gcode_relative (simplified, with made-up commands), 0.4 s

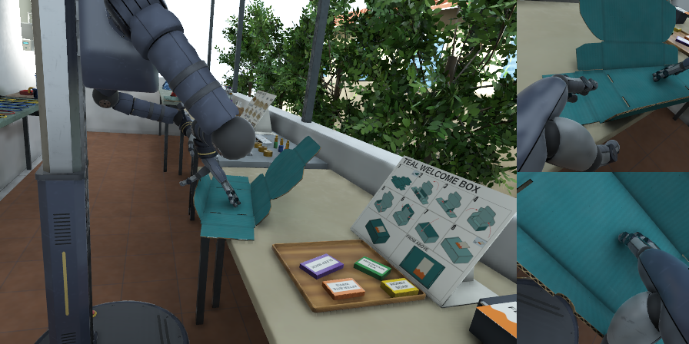R 281 -25 829, -40 6 -91, 91 -13 -40, 96, tips 17 -31 114, 27 143 97, 8 160 93, -18 145 97, -40 123 85. L 310 269 891, -30 -72 -62, -91 41 -3, 75, tips 15 -33 124, 23 -120 118, 4 -125 121, -14 -122 116, -32 -112 97. Base. Camera 35 -1048 1234, 37 89 -28, 93 -35 11

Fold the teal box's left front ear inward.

T2 G91 G1 X19.4 Y-5.4 Z-2.1 A-6.8 B7.0 C3.7 S75.0
